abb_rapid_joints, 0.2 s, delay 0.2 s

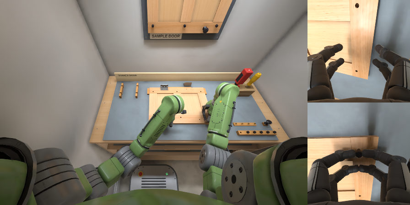R joints 22 -25 78 55 127 138 -75, 439 -344 40, 0 0 -100, -100 0 0, 10, tips 19 -12 130, 18 14 131, -18 6 130, -18 -7 130. L joints -45 -2 36 90 110 147 160, 423 -81 66, 26 -1 -97, -97 0 -26, 69, tips 19 42 147, 18 -43 146, -18 -43 147, -18 42 146. Torso joints 721. Base. Head 0 56. Camera 103 -1 705, 56 0 -83, 0 -100 0
T_ROB_R: MoveAbsJ [22.0,-25.1,78.0,55.2,127.0,138.3,-74.9], vmax, fine, tool0;
T_ROB_R: g_MoveTo 9.8;
T_ROB_R: Set_thumb [18.6,-12.3,130.3];
T_ROB_R: Set_index [18.4,13.5,130.6];
T_ROB_R: Set_middle [-18.4,6.2,130.3];
T_ROB_R: Set_ring [-18.4,-6.5,130.4];
T_ROB_L: MoveAbsJ [-44.9,-2.5,36.4,89.8,109.6,146.8,160.1], vmax, fine, tool0;
T_ROB_L: g_MoveTo 69.0;
T_ROB_L: Set_thumb [18.5,42.4,146.5];
T_ROB_L: Set_index [18.4,-42.6,146.5];
T_ROB_L: Set_middle [-18.4,-42.8,146.5];
T_ROB_L: Set_ring [-18.4,41.8,146.1];
Set_torso [720.6];
Set_base [0.0,0.0,0.0];
Set_head [-0.1,56.0];

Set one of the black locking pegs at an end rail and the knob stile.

T_ROB_R: MoveAbsJ [22.0,-25.1,77.9,55.2,127.2,138.2,-74.8], vmax, fine, tool0;
T_ROB_R: g_MoveTo 20.6;
T_ROB_R: Set_thumb [18.6,-19.5,131.4];
T_ROB_R: Set_index [18.4,20.3,130.7];
T_ROB_R: Set_middle [-18.4,14.3,130.3];
T_ROB_R: Set_ring [-18.4,-14.6,130.3];
T_ROB_L: Set_thumb [18.5,42.3,146.4];
T_ROB_L: Set_index [18.4,-42.4,146.5];
T_ROB_L: Set_middle [-18.4,-43.0,146.5];
T_ROB_L: Set_ring [-18.4,42.1,146.1];
